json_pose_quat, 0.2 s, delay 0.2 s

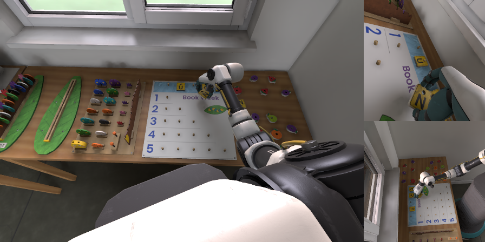R 525 -330 822, -2 0 -100, 93 37 -2, 48, tips 15 14 124, 23 77 125, 7 77 125, -10 42 57, -22 41 51. Base. Camera 57 -28 1497, 46 -18 -87, -36 -93 0
{"arm": {"position": [0.525, -0.330, 0.822], "rotation": [0.006, -0.563, -0.826, 0.006], "gripper": 0.048, "thumb": [0.015, 0.014, 0.124], "index": [0.023, 0.077, 0.125], "middle": [0.007, 0.077, 0.125], "ring": [-0.010, 0.042, 0.057], "little": [-0.022, 0.041, 0.051]}, "base": [0.000, 0.000, 0.000]}

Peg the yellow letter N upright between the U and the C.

{"arm": {"position": [0.590, -0.321, 0.817], "rotation": [0.003, -0.762, -0.647, 0.008], "gripper": 0.033, "thumb": [0.016, 0.030, 0.122], "index": [0.023, 0.068, 0.124], "middle": [0.006, 0.068, 0.123], "ring": [-0.011, 0.043, 0.056], "little": [-0.022, 0.042, 0.051]}}
